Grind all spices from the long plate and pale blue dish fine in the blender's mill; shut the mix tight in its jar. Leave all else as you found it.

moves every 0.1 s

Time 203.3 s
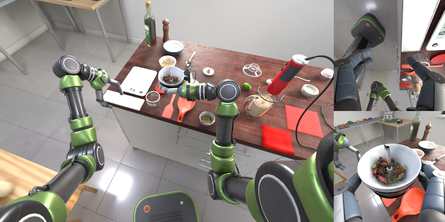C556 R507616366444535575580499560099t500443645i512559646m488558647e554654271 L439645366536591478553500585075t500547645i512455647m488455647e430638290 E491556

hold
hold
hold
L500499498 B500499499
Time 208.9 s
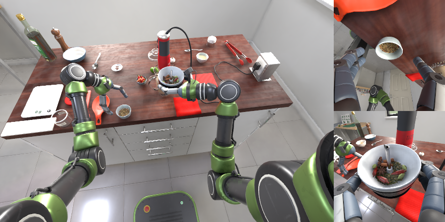C556 R506616366444535575580500560099t500442645i512558646m488558647e553654271 L438655366536591478553500585105t500562645i512440647m488440647e430640287 E491556

hold
hold
hold
hold
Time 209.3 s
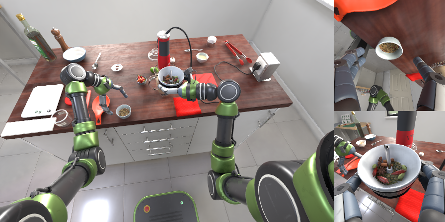C556 R506616366444535575580500560099t500442645i512558646m488558647e553654271 L438655366536591478553500585105t500562645i512440647m488440647e430640287 E491556

hold
hold
hold
hold
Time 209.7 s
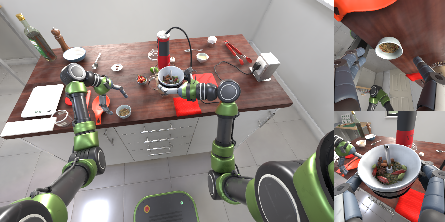C556 R506616366444535575580500560099t500442645i512558646m488558647e553654271 L438655366536591478553500585105t500562645i512440647m488440647e430640287 E491556

hold
hold
hold
hold
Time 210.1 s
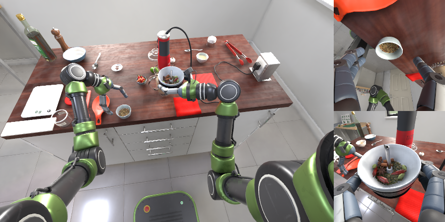C556 R506616366444535575580500560099t500442645i512558646m488558647e553654271 L438655366536591478553500585105t500562645i512440647m488440647e430640287 E491556

hold
hold
hold
hold
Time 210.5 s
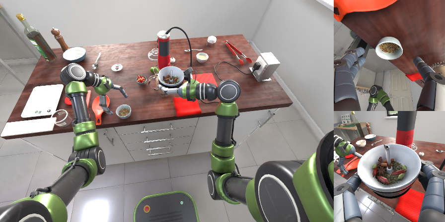C556 R506616366444535575580500560099t500442645i512558646m488558647e553654271 L438655366536591478553500585105t500562645i512440647m488440647e430640287 E491556

hold
hold
hold
hold
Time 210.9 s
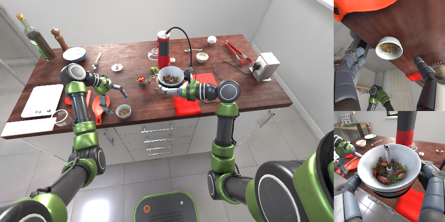C556 R506616366444535575580500560099t500442645i512558646m488558647e553654271 L438655366536591478553500585105t500562645i512440647m488440647e430640287 E491556

hold
hold
hold
hold
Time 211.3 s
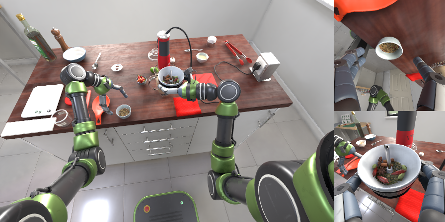C556 R506616366444535575580500560099t500442645i512558646m488558647e553654271 L438655366536591478553500585105t500562645i512440647m488440647e430640287 E491556

hold
hold
L504510496t500498500i500502500m500501500
L508520494t500494500i500505500m500505500
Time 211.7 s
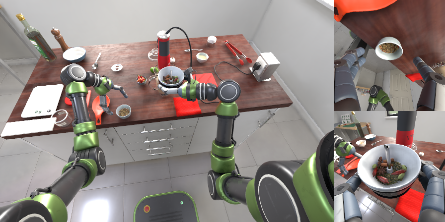C556 R506616366444535575580500560099t500442645i512558646m488558647e553654271 L439657366536591478553500585104t500561645i512440647m488440647e430640286 E491556

L511527492
L512527493500499500500t500494500i500505500m500505500
L510524493t500494500i500505500m500505500
L508519495t500494500i500505500m500505500
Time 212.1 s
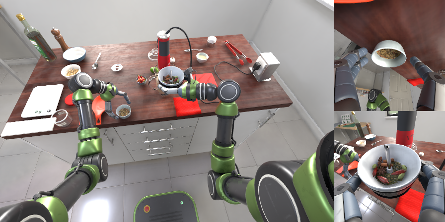C556 R506616366444535575580500560099t500442645i512558646m488558647e553654271 L442665364536591478552500585090t500553645i512447646m488446647e432643282 E491556

L505511496t500494500i500505500m500505500
Lt500494500i500505500m500505500
L501501498t500494500i500505500m500505500
Lt500494500i500505500m500505500
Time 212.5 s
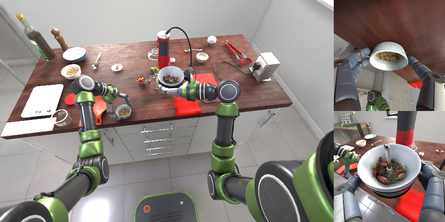C556 R506616366444535575580500560099t500442645i512558646m488558647e553654271 L443668363536591478552500585077t500546645i512452646m488452647e433644280 E491556

Lt500495500i500505500m500505500
Lt500495500i500505500m500505500
Lt500495500i500505500m500505500
Lt500500501i500505500m500501500
